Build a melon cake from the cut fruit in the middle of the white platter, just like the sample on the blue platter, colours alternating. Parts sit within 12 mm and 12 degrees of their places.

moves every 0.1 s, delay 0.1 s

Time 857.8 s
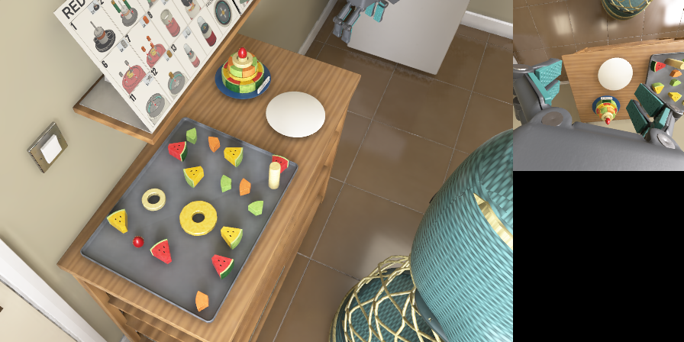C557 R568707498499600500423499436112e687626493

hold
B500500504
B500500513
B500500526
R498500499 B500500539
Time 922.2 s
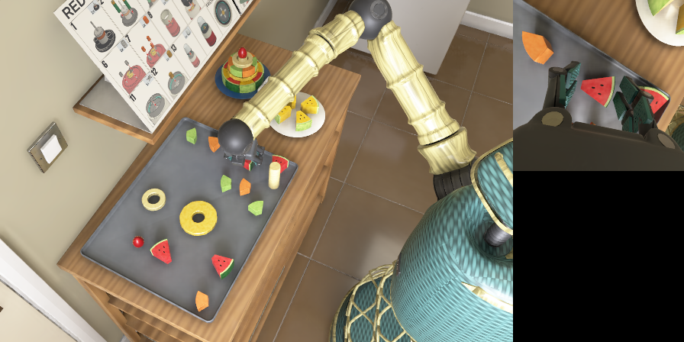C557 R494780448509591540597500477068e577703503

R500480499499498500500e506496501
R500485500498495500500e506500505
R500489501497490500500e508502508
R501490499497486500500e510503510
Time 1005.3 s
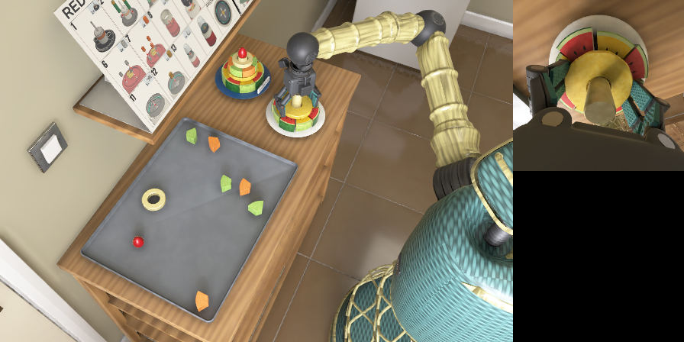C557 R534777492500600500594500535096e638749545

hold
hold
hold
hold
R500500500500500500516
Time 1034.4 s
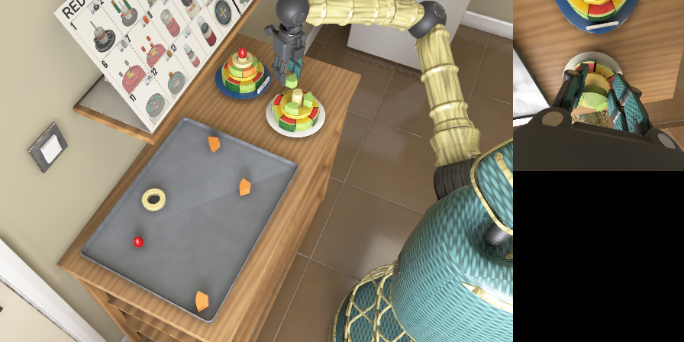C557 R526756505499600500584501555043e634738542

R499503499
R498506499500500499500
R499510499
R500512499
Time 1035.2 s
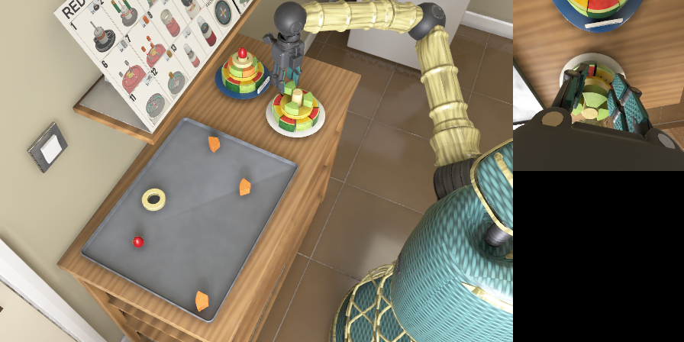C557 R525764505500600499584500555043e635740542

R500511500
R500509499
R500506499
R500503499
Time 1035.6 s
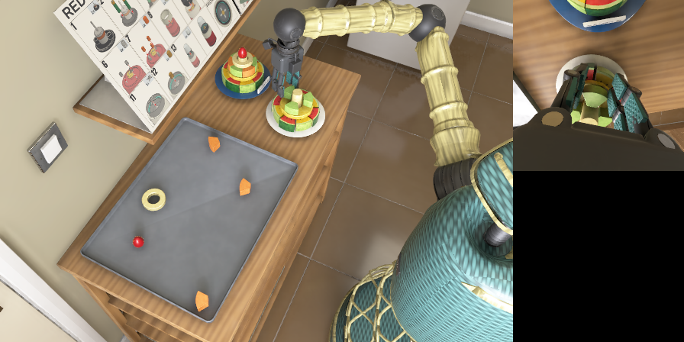C557 R525769505500600500584500555043e635742543

R500501499
hold
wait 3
R500500500501500500515
hold
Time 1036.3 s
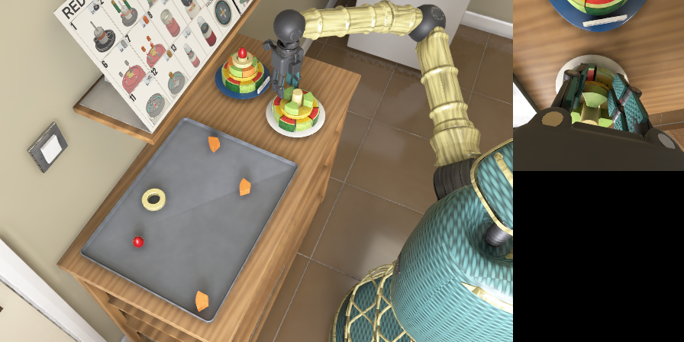C557 R525769505500600500584500555043e635742543

R500500499500500500500
hold
hold
R500496499
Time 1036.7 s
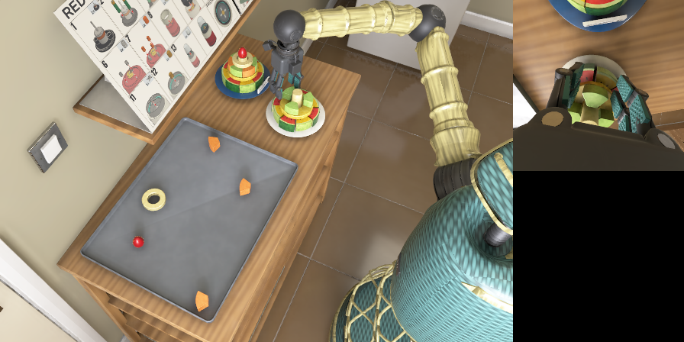C557 R525770505500600500584500555058e635742543

R500491499
R500482498
R499475496500499500500e494491497
R496473489501498500500e489489496
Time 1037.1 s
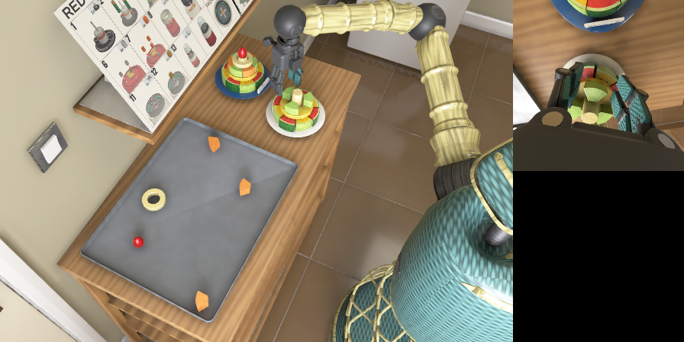C557 R525764505500600500584500555058e635741543

R493477482501497500500
R487484472500495500500
R483491463500493500500
R480500456500491500500
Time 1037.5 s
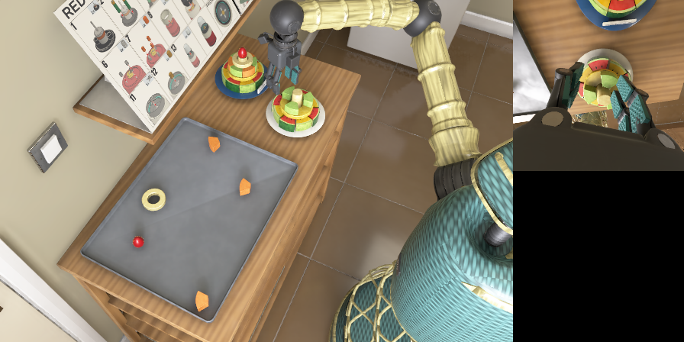C557 R521756496500600500580500560058e629734540

R479506452500489500500e468485488
R478510451500487500500e465488487
R477513451500485500500e465488485
R477513451499484500500e464489484
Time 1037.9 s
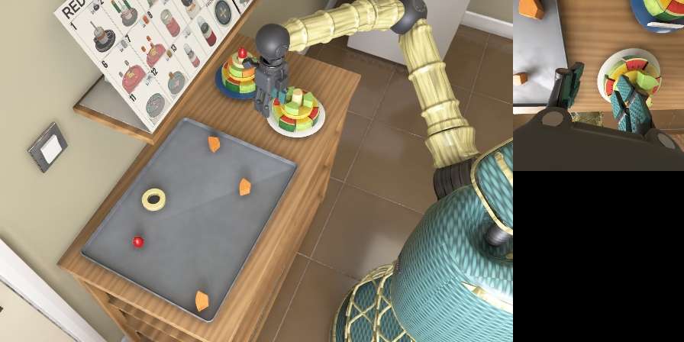C557 R511759475500600501568499573058e615727535

R478513452499483500500e464491483
R478513452499482501500e463492481
R478513452499483501500e462494480
R477513451499485500500e461494478
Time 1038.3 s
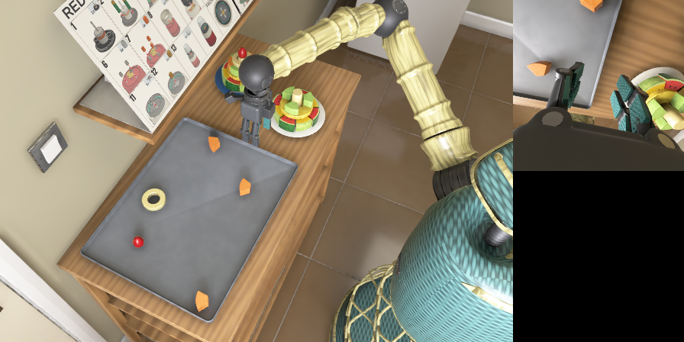C557 R501764454500600501547499588058e598722527

R477514452500486500500e461495476
R479513455500488501500e464497476
R482512460499490501500e469498478
R486512468499492501500e475500482
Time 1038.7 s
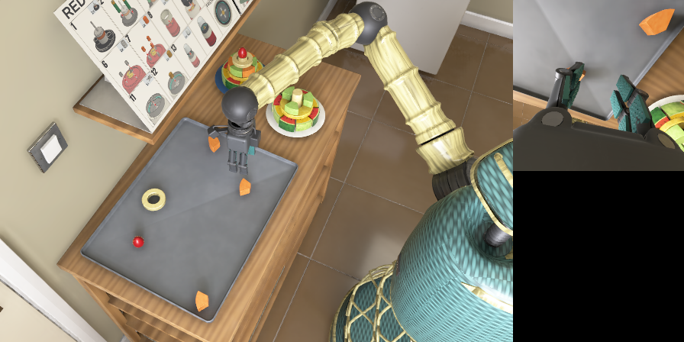C557 R491770434500600501529499596058e581720517

R489512476500494501500e481502487
R493511486500496500500
R497509493499497500500
R499505497
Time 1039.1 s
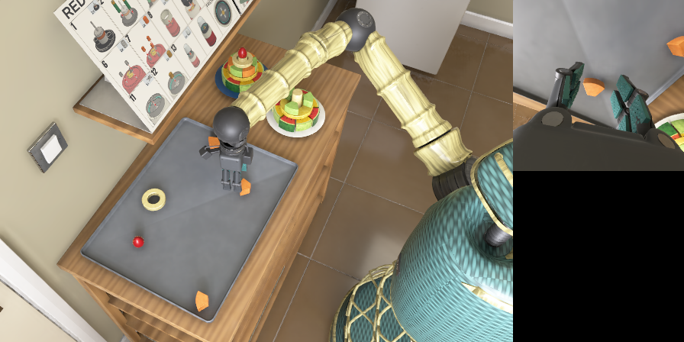C557 R486775426501600501521499598058e572720511

hold
hold
R500500500
hold
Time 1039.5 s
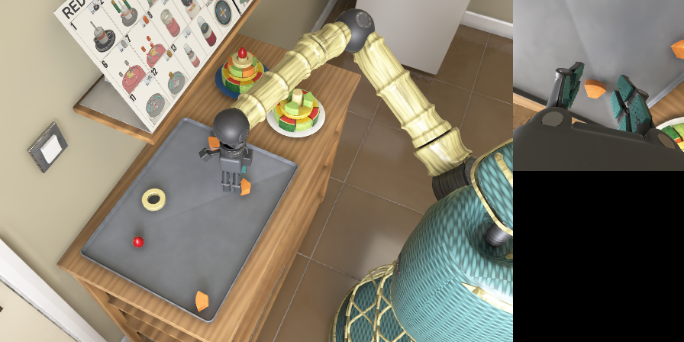C557 R486776425500600500520500598058e571721511

hold
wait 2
Re495512503
Re492523506
Re491525505
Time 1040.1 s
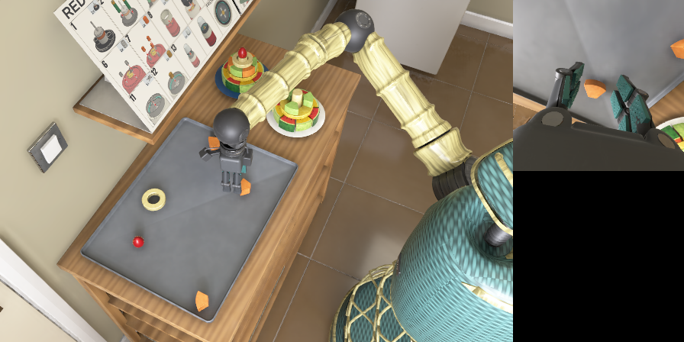C557 R486776425500600500520500598058e570723512

Re491524504
Re491523503
Re492522503
Re494515501
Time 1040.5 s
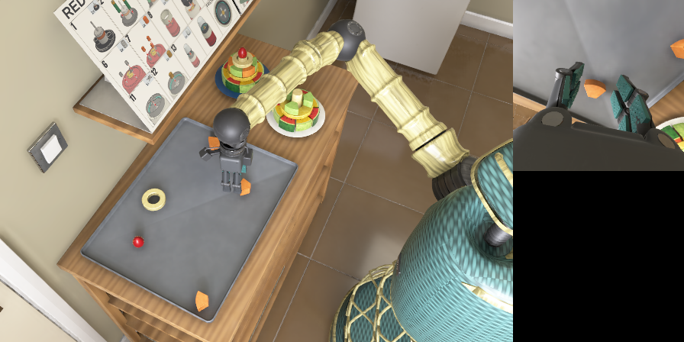C557 R486776425500600500520500598058e567733514

hold
hold
hold
hold
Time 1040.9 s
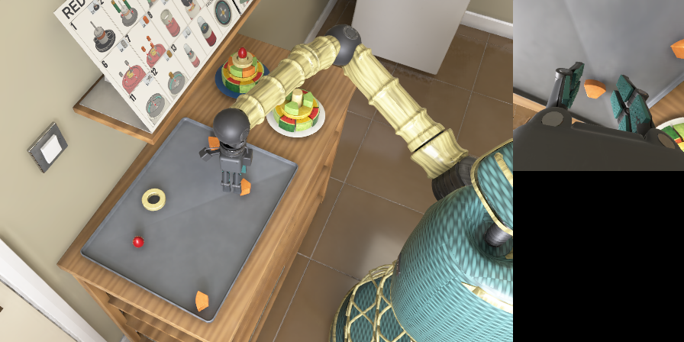C557 R486776425500600500520500598058e566737514

R500502499
R500504499
R499508499
R499510499
R500512499e498508501
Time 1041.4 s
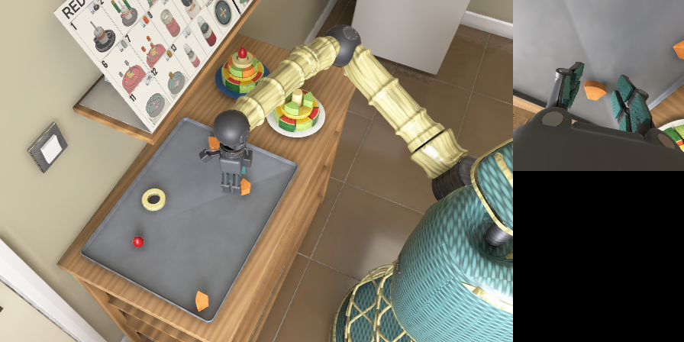C557 R486778425500600500520500598058e565738515

R500511500
R500509500
R500505499
R501503499
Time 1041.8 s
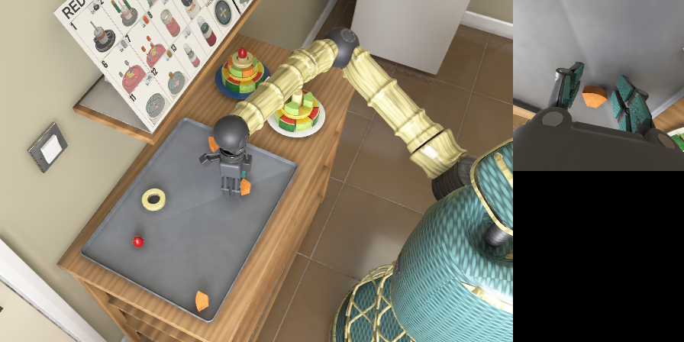C557 R486783425500600500520500598058e565740515

hold
hold
hold
R500499500500500500483
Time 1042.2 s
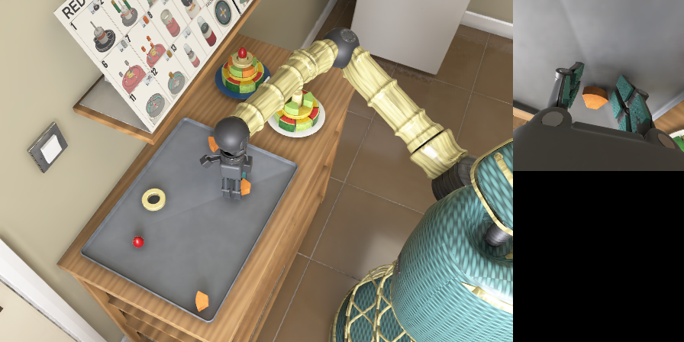C557 R486784425500600500520500598058e565740515

hold
hold
hold
hold
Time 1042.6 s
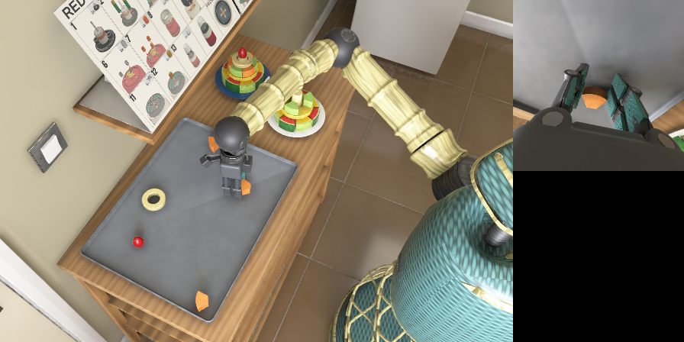C557 R486784425500600500520500598043e565740515

R500496499
R500491500
R502484503501504500500
R504479506501508500500e506491502
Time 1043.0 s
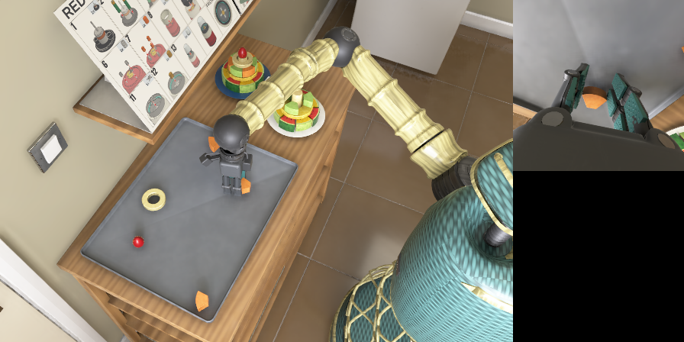C557 R486781425500600500521500598043e565739515

R508477512500512501500e512492507
R512477520500516501500e519492512
R518477529500518500500e527492517
R521481533500519500500
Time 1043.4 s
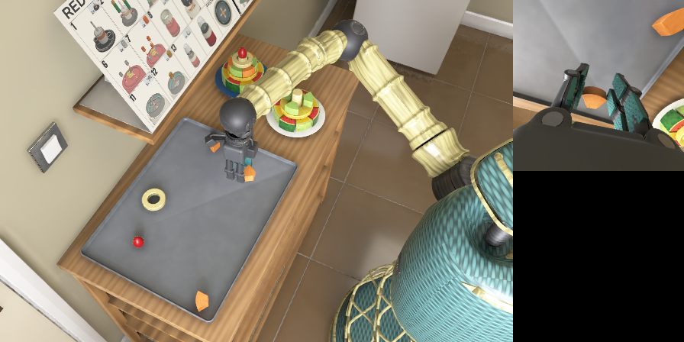C557 R491771432499600501541500591043e571735518

R523485535500519500500e539484519
R523487536500519500500e540485518
R524487536500519500500e538495519
R523488537500519499500e535502518
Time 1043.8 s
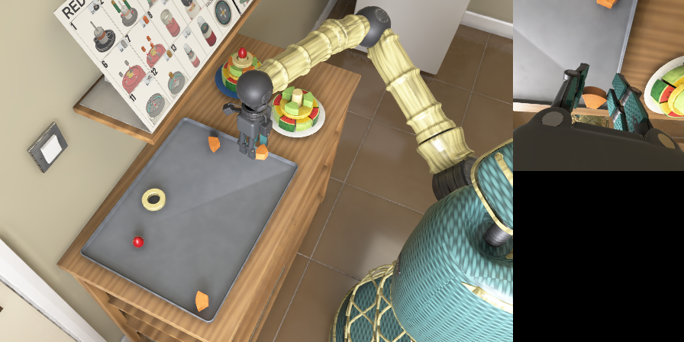C557 R501765447499600500565500576043e587730526

R523489537500520499500e534504517
R523488535501519500500e533505516
R523487535501519500500
R523488536500519499500
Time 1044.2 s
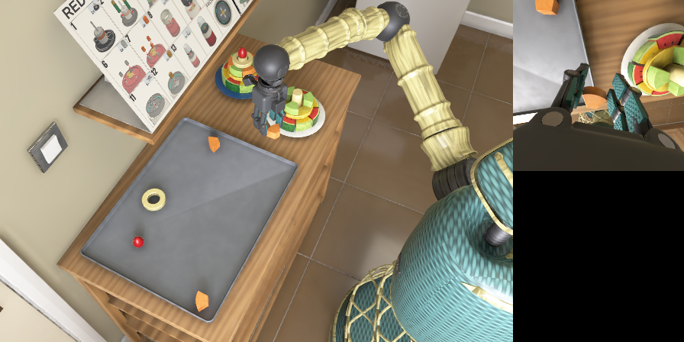C557 R512760463499600500584501554043e603732533

R523488537500519499500
R522489536501519500500e532510512
R523488536501519500500e530512511
R523489537500519500500
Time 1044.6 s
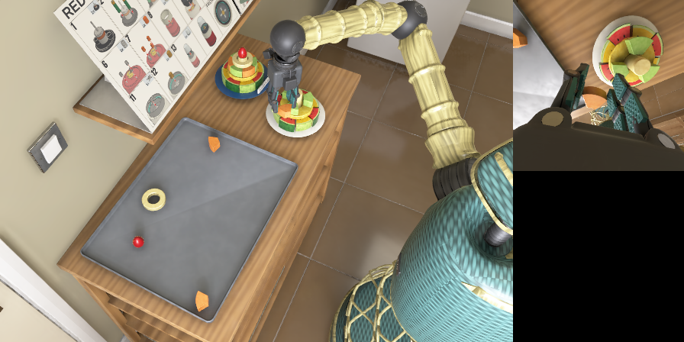C557 R522755479499600500596501527043e618735539

R523490537500519500500
R523493537501520499500
R522497535501519499500e530509506
R520502532501519499500e531505504
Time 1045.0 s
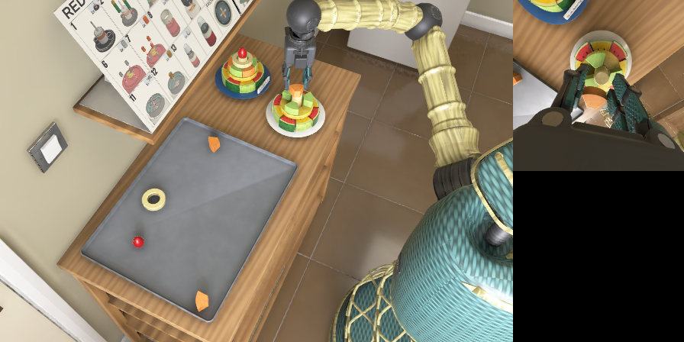C557 R533751496500600500600500498043e632740542

R517506526501519500500e527505503
R512510519501519500500e520508503
R508514513500518500500
R504515508500516500500
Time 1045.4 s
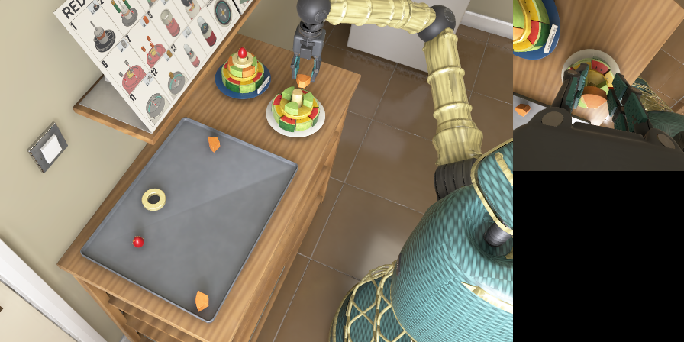C557 R540755506500600500595501469043e644744544

R502511503501511500500
R500507500501506499500
R500503499500503500500
R500501499500501500500
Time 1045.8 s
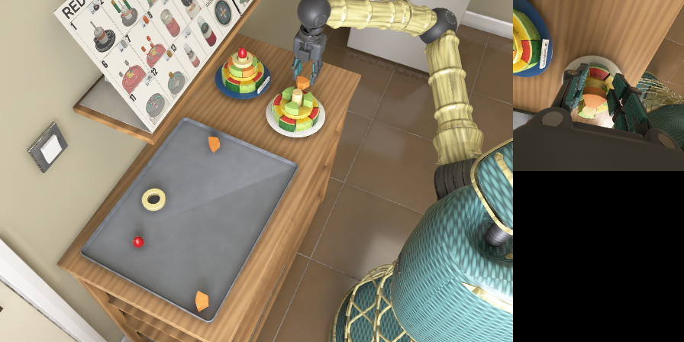C557 R540759508500600501590500456043e646747544

hold
R500499499
hold
hold
hold
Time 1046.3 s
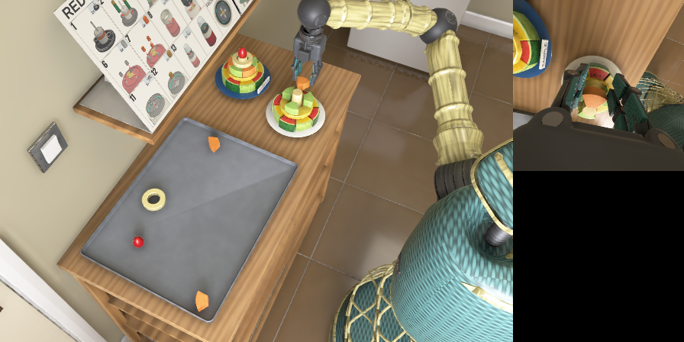C557 R540759508500600501590500456043e646747544

hold
R501501499500501500500
R502503499500502500500
R502504499
R501504500
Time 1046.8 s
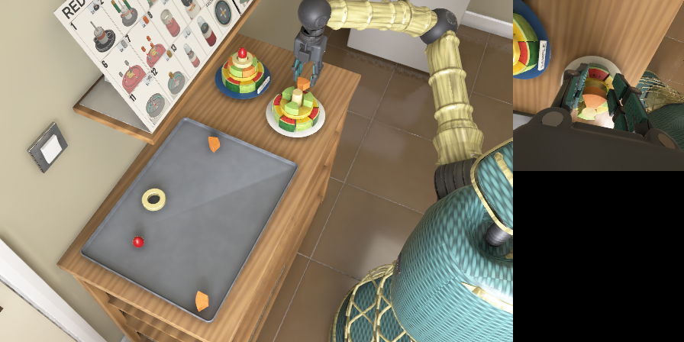C557 R541760508500600501589500454043e647747545

R500505500
R500505499499500500500
R500505499
R500504499
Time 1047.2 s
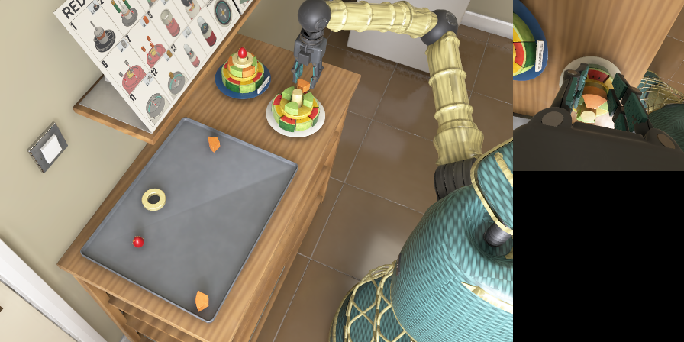C557 R541763508500600500589500454043e647748545

R500504499
R500504499
R500505499
R500505499
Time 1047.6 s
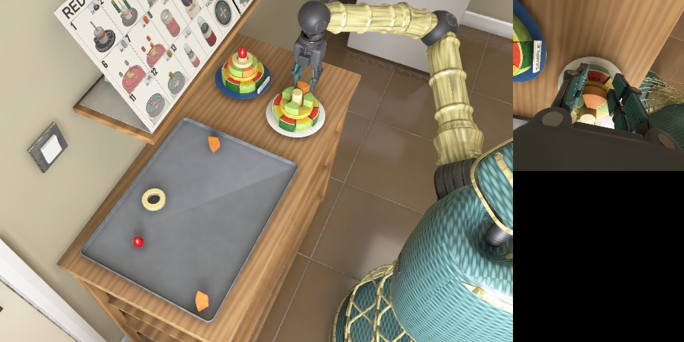C557 R541765508500600500589500454043e648749545

R500505499
R500504499
R500504499
R500504500
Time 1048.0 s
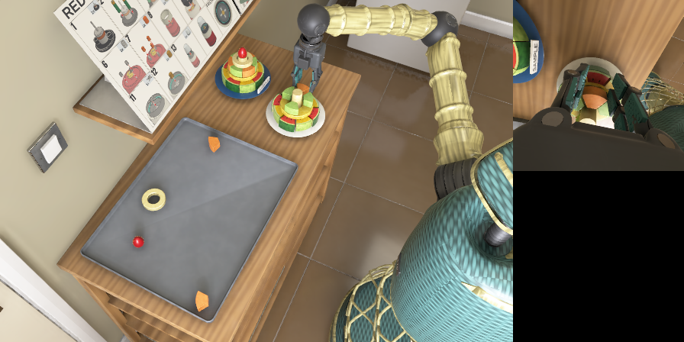C557 R541767508500600500589500454043e648750545

R500505500
R500505499
R500504499
R500499499
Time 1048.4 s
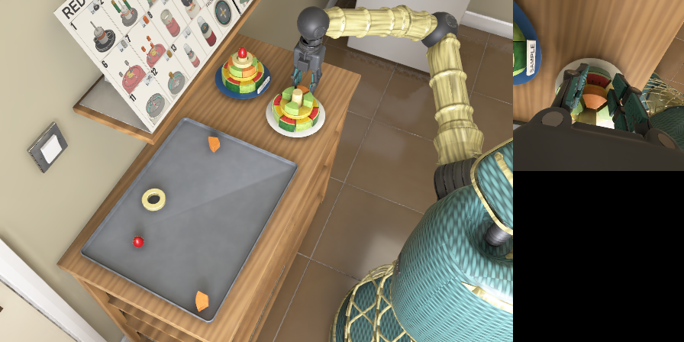C557 R541769508500600500589500454043e649751545

hold
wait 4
R500500500500500500540
R500500500500500500540
R500499499500500500540
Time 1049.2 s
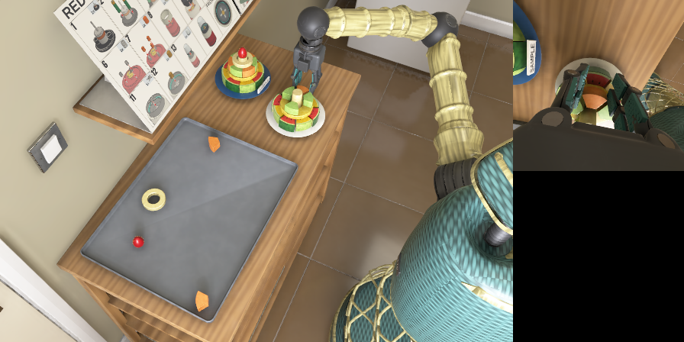C557 R541769508500600500589500454043e649751545

R500499499500500500540
R500499499501500500517
hold
R500500499500500500500
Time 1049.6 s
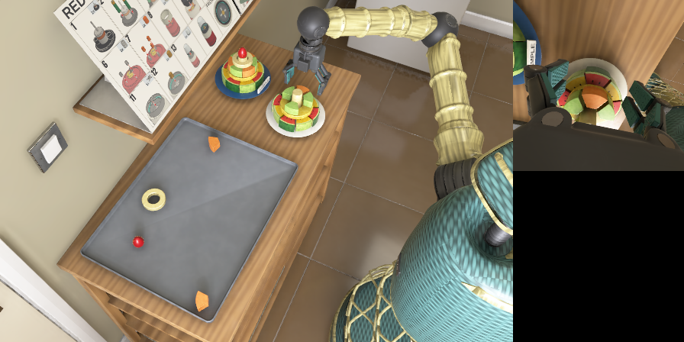C557 R541769508500600500589500454098e649751545

R500497499
R500493499
R500485499
R499476498
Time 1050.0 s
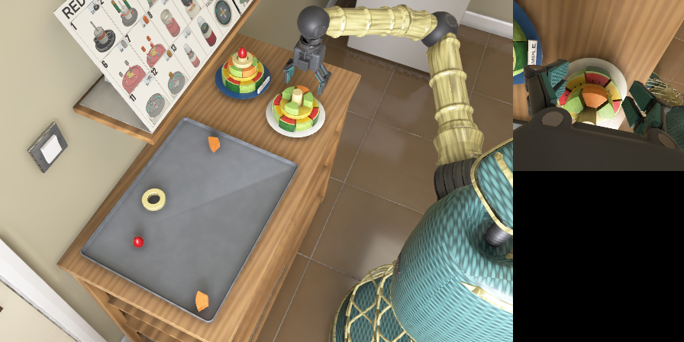C557 R541768508500600500589500454098e649750545

R496471494500502500500
R491472489501503500500
R484478484501504500500
R478488478500505500500
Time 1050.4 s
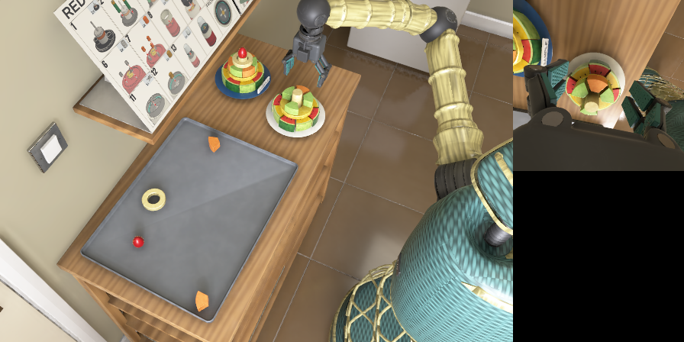C557 R539757506500600500588500452098e645744544

R471499473500507500500
R467508468500508500500e467481491
R464515466500509500500
R464521466500511501500
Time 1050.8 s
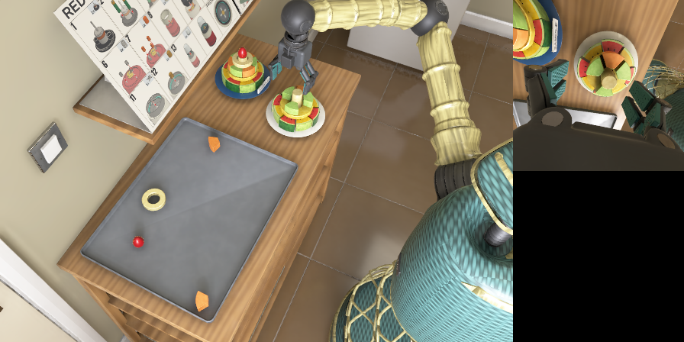C557 R527755495500600500582500443098e632734540

R465523467500512501500
R465523467500513501500e464488487
R463524467500515501500e462490486
R462525468500516501500e461490484
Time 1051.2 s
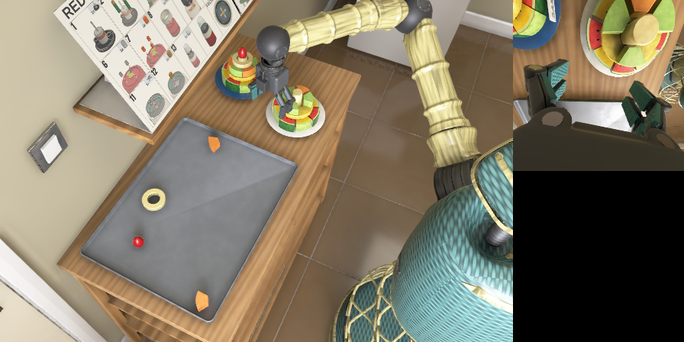C557 R511765481501600501571500430098e616727535

R461523470500515501500e460490482
R459521471500513501500e460492480
R456518474500512502500e459493478
R454514478500511502500e460495477
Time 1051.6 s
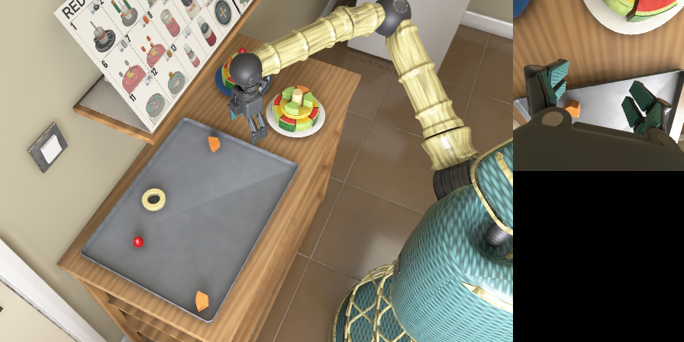C557 R494775468501600501554500416098e598722527

R455509484500510501500e462496477
R457504490500508501500e466497478
R463500495500506501500e473498481
R470499497500505501500e479499484
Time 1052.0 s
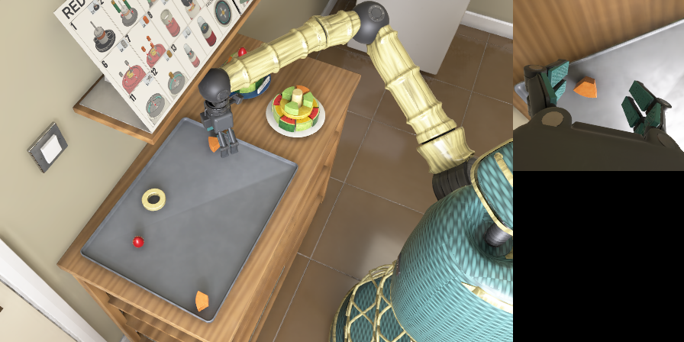C557 R474779461501600501541500409098e581720517

R478500498500504501500
R486499499
R493499500500501501500
hold
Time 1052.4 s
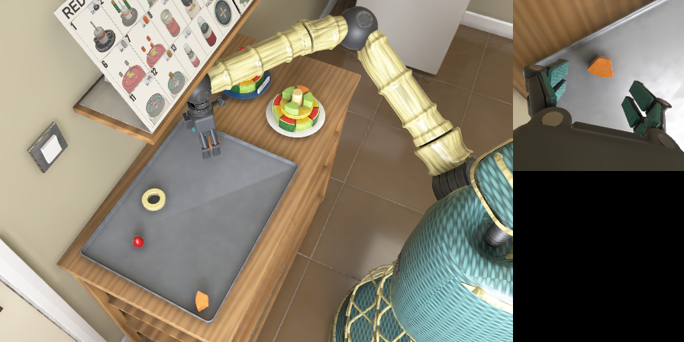C557 R464779460501600500536500407098e573720512

hold
R500499499
R500499499
hold
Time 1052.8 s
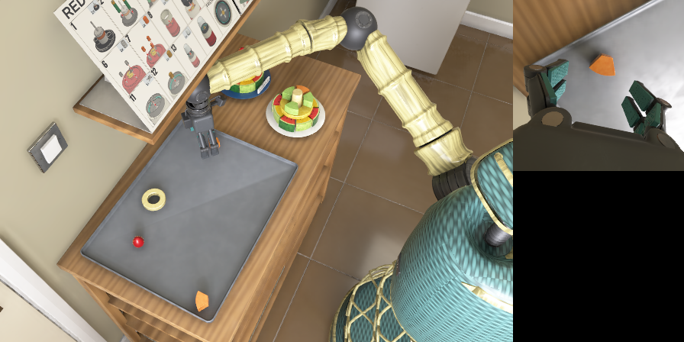C557 R463779460500600500535500406098e573719511

hold
hold
R500500500500500500460
R500501500
R500503500
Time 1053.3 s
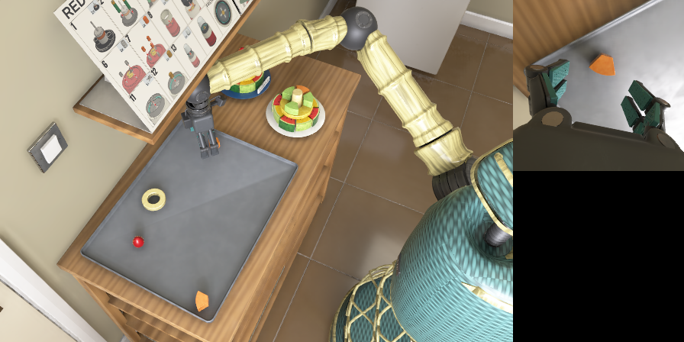C557 R463779460500600500535500406089e573719511

R499506499
R499508499500501501500
R500509499
R501509500500500500500
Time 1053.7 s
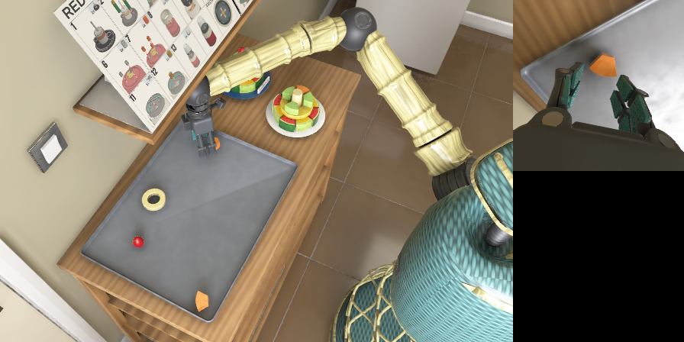C557 R463782460500600500534500406058e572720512

R500507500
R500505500
hold
hold
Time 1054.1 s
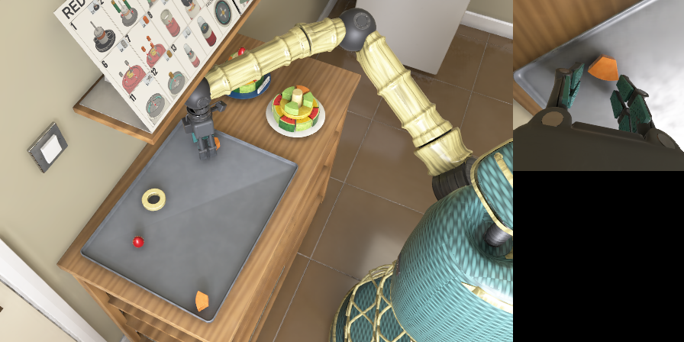C557 R463785460500600500535500406058e572721512

hold
R500500499500500500483
hold
hold
hold
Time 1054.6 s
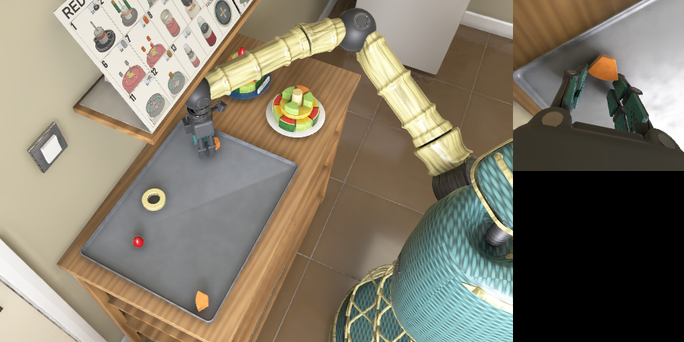C557 R463785460500600500535500406044e572721512

R500497500e499503501
R500493500
R504490501
R511487501500501500500
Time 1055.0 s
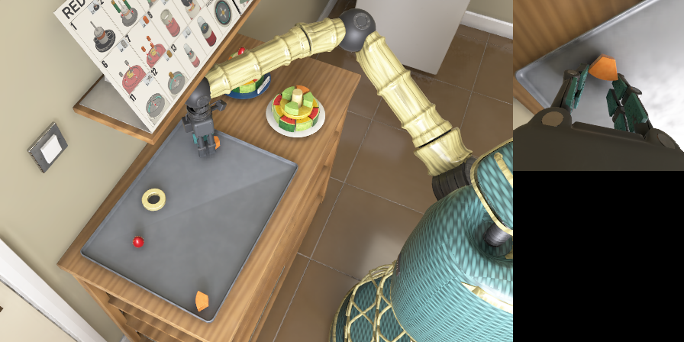C557 R463783461500600500535500406043e572722512

R521489502500502500500
R531493503500503500500e523497515
R539496505500503500500e530500520
R544496508500504500500e535501522
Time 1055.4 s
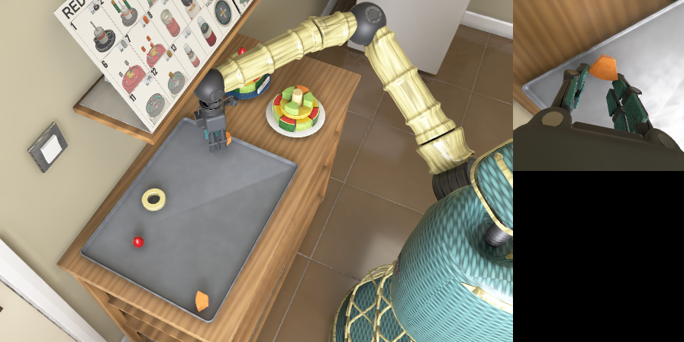C557 R474780462499600500531500405043e580719516

R545492513500505499500e538502523
R544487519500506499500e541503523
R541483525500507499500e541504521
R537479529500508499500
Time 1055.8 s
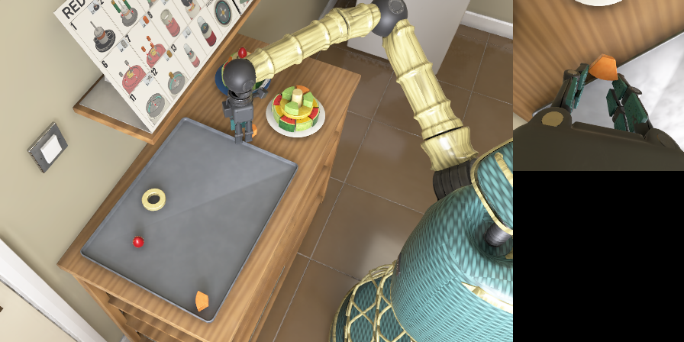C557 R493775468499600500524501403043e597720526

R533477531500508499500
R530475533500507499500
R527477531500506499500e531508512
R524480527500505499500e526509510
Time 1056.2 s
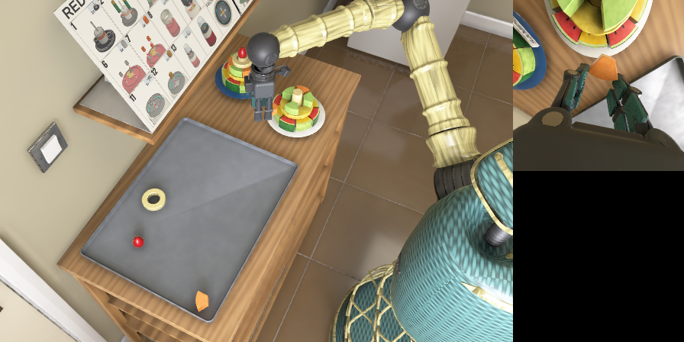C557 R506767480499600500514500401043e614722533

R520485523500504499500e521507508
R516490519501504499500e517505506
R511496513501503499500e511505504
R506501508
